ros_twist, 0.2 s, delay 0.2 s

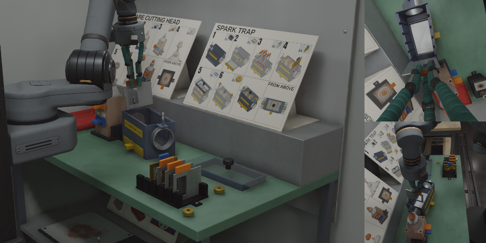R 555 212 217, 9 -3 -100, -96 -26 -8, 14. Camera -563 -1228 625, 65 70 -29, 73 -68 1

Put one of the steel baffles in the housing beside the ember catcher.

twist: {linear: {x: -0.002, y: -0.011, z: -0.020}, angular: {x: 0.00, y: 0.00, z: 0.00}}
gripper: {position: 0.000}
